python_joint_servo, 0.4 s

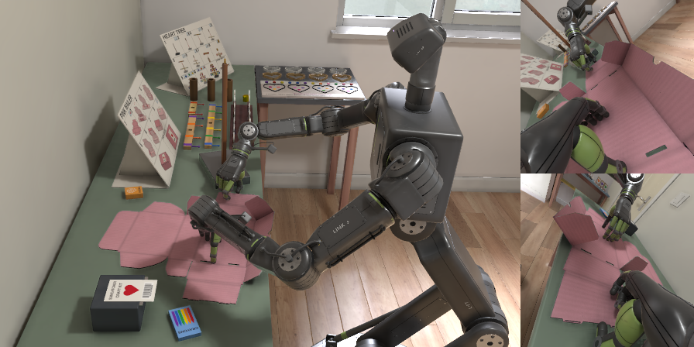R joints 40 46 -45 74 98 -62 -67, 510 -245 781, 4 12 -99, 32 94 13, 32, tips 16 14 107, 16 78 107, 6 43 74, -10 40 66, -21 39 60. L joints 49 23 -54 74 79 -69 -52, 508 53 796, 0 -2 -100, -8 100 -2, 80, tips 16 2 124, 21 -92 125, 4 -94 124, -12 -90 122, -28 -92 108. Torso joints 409. Base. Camera 263 1307 1755, 9 -87 -49, -99 -12 4
right.servo_j([0.694, 0.798, -0.791, 1.292, 1.710, -1.084, -1.171])
right.gripper.move(0.032)
right.move_thumb(0.016, 0.014, 0.107)
right.move_index(0.016, 0.078, 0.107)
right.move_middle(0.006, 0.043, 0.074)
right.move_ring(-0.010, 0.040, 0.066)
right.move_little(-0.021, 0.039, 0.060)
left.servo_j([0.861, 0.408, -0.947, 1.297, 1.387, -1.196, -0.914])
left.gripper.move(0.080)
left.move_thumb(0.016, 0.002, 0.124)
left.move_index(0.021, -0.092, 0.125)
left.move_middle(0.004, -0.094, 0.124)
left.move_ring(-0.012, -0.090, 0.122)
left.move_little(-0.028, -0.092, 0.108)
torso.move(0.409)
base.move(0.000, 0.000, 0.000)

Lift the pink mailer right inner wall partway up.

right.servo_j([0.702, 0.804, -0.787, 1.324, 1.712, -1.090, -1.136])
right.gripper.move(0.017)
right.move_thumb(0.015, 0.019, 0.106)
right.move_ring(-0.010, 0.040, 0.065)
right.move_little(-0.021, 0.039, 0.059)
left.servo_j([0.856, 0.397, -0.960, 1.275, 1.378, -1.195, -0.926])
left.move_thumb(0.015, 0.000, 0.124)
left.move_index(0.021, -0.093, 0.125)
left.move_middle(0.004, -0.097, 0.125)
base.move(0.000, 0.000, 0.001)
